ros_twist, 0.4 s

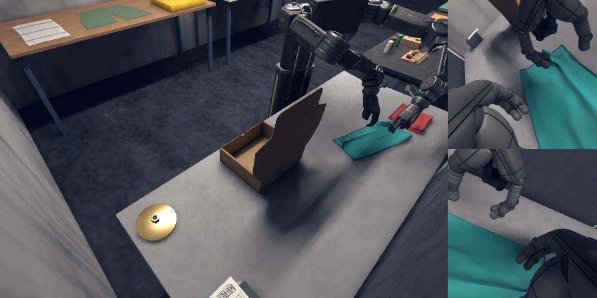R 475 32 95, 0 0 -100, 96 -28 0, 44, tips 12 11 104, 20 68 105, 5 68 105, -8 34 56, -18 33 50. L 553 118 94, -1 0 -100, -30 95 1, 45, tips 13 -11 104, 20 -68 105, 6 -68 105, -9 -34 55, -18 -33 50. Base. Camera 1104 -864 796, -66 22 -71, 31 95 1

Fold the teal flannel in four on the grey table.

right_twist: {linear: {x: -0.024, y: 0.053, z: -0.056}, angular: {x: 0.01, y: 0.01, z: -0.57}}
right_gripper: {position: 0.044}
right_thumb: {thumb_x: 0.000, thumb_y: 0.000, thumb_z: 0.000}
right_index: {index_x: 0.000, index_y: 0.000, index_z: 0.000}
right_middle: {middle_x: 0.000, middle_y: 0.000, middle_z: 0.000}
right_ring: {ring_x: 0.000, ring_y: 0.000, ring_z: 0.000}
right_little: {little_x: 0.000, little_y: 0.000, little_z: 0.000}
left_twist: {linear: {x: 0.037, y: -0.064, z: -0.057}, angular: {x: 0.00, y: 0.00, z: -0.35}}
left_gripper: {position: 0.045}
left_thumb: {thumb_x: 0.000, thumb_y: 0.000, thumb_z: 0.000}
left_index: {index_x: 0.000, index_y: 0.000, index_z: 0.000}
left_middle: {middle_x: 0.000, middle_y: 0.000, middle_z: 0.000}
left_ring: {ring_x: 0.000, ring_y: 0.000, ring_z: 0.000}
left_little: {little_x: 0.000, little_y: 0.000, little_z: 0.000}
cmd_vel: {linear: {x: 0.000, y: 0.000}, angular: {z: 0.000}}
